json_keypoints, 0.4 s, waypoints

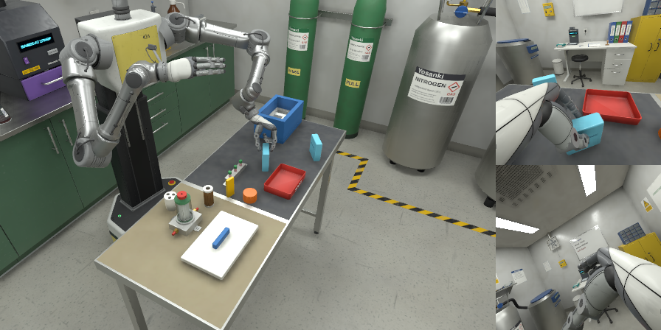R 566 -14 500, 24 94 -25, 90 -12 41, 104, tips 9 -10 133, 25 112 135, 7 113 135, -11 113 131. L 660 194 94, 31 -40 -87, -79 -62 0, 20, tips 14 -23 134, 17 -73 136, 6 -47 81, -11 -43 72. Base. Camera 1391 -816 937, -51 62 -60, 77 64 0
{"right": {"points": [537.5, -126.8, 529.9, 509.9, -7.0, 474.1, 621.7, -21.3, 525.1], "thumb": [8.8, -10.0, 133.1], "index": [24.9, 112.2, 134.9], "middle": [6.5, 112.7, 135.3], "ring": [-11.4, 113.1, 131.3]}, "left": {"points": [623.5, 241.3, 197.9, 644.5, 181.4, 94.1, 676.2, 206.1, 94.0], "thumb": [14.1, -23.5, 134.2], "index": [16.8, -72.6, 135.9], "middle": [6.5, -47.1, 80.5], "ring": [-10.7, -43.3, 71.8]}, "base": [0.0, 0.0, 0.000]}

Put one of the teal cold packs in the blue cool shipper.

{"right": {"points": [537.5, -126.6, 530.0, 509.9, -6.9, 474.1, 621.6, -21.2, 525.3]}, "left": {"points": [624.0, 241.3, 196.6, 652.5, 187.4, 92.7, 669.3, 200.5, 92.7], "thumb": [15.4, -31.2, 133.8], "index": [17.2, -64.4, 134.7], "middle": [6.4, -47.3, 80.6], "ring": [-10.7, -43.3, 71.2]}}
